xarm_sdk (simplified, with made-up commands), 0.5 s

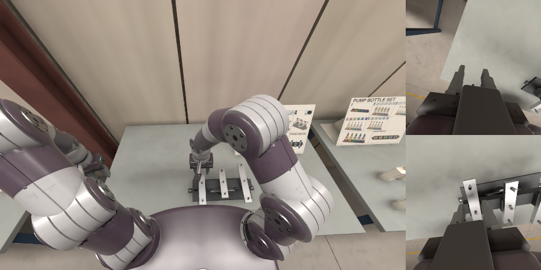R 316 -11 147, -1 0 -100, -1 -100 0, 40. L 297 414 189, -1 0 -100, 30 -96 0, 40. Base. Camera 17 -2 785, 63 -3 -78, -5 -100 0
right.set_servo_cartesian([316.1, -11.1, 146.6, 179.8, 0.3, -0.4])
right.set_gripper_position(366)
left.set_servo_cartesian([297.0, 414.4, 188.8, 179.9, 0.4, 17.2])
left.set_gripper_position(365)
base.move(0.0, 0.0, 0.0)

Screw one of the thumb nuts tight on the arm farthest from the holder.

right.set_servo_cartesian([315.7, -11.1, 156.5, 179.7, 0.5, -0.4])
left.set_servo_cartesian([296.9, 414.3, 189.0, 179.9, 0.4, 17.2])
